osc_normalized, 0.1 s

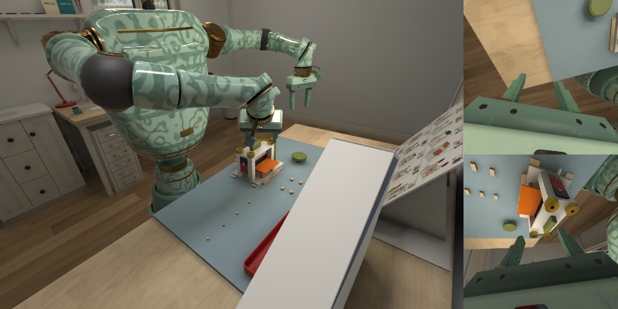R 419 87 157, -32 50 -80, -86 -52 2, 67. L 368 434 162, 0 1 -100, -50 -86 -1, 59. Base. Camera 777 -423 450, -61 63 -49, 74 67 -7

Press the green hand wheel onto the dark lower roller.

[0.018, 0.134, 0.000, 0.038, 0.020, -0.067, -0.21, 0.000, 0.000, 0.000, 0.000, 0.000, 0.000, -0.08, 0.000, 0.000, 0.000]
